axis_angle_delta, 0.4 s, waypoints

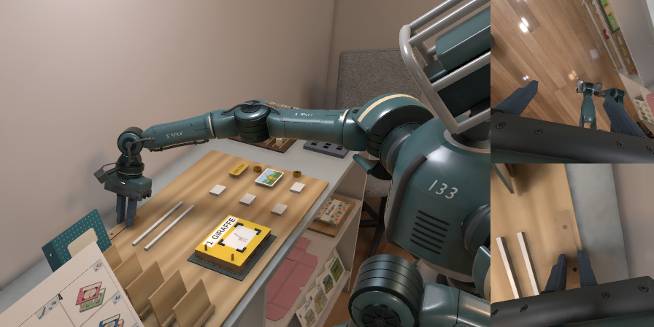R 601 -481 26, 18 18 -97, 72 -69 0, 19. L 393 339 265, 0 0 -100, 0 -100 0, 110. Base. Camera 633 662 827, -25 -83 -49, -96 28 2

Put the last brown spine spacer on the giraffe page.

right position: -0.3 0.3 3.3; rotation: -0.01 -0.02 -1.00 1.0; gripper: 0.0
left position: 0.0 0.0 0.0
